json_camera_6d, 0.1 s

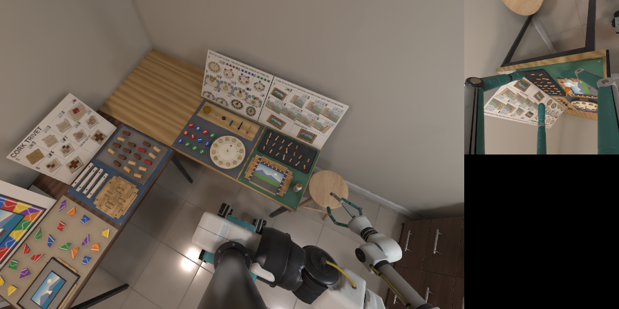R 498 226 1016, -19 -42 89, -98 10 -16, 79, tips 0 -44 200, 41 23 200, -40 23 200. Camera 1178, -1 -36 -93
{"arm": {"position": [0.498, 0.226, 1.016], "rotation": [0.023, 0.904, 0.428, -0.982, 0.100, -0.158], "gripper": 0.079, "thumb": [0.000, -0.044, 0.200], "index": [0.041, 0.023, 0.200], "middle": [-0.040, 0.023, 0.200]}}

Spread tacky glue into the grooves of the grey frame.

{"arm": {"position": [0.445, 0.216, 1.034], "rotation": [0.051, 0.787, 0.615, -0.966, 0.194, -0.170], "gripper": 0.061, "thumb": [0.000, -0.039, 0.200], "index": [0.031, 0.017, 0.200], "middle": [-0.029, 0.017, 0.200]}}
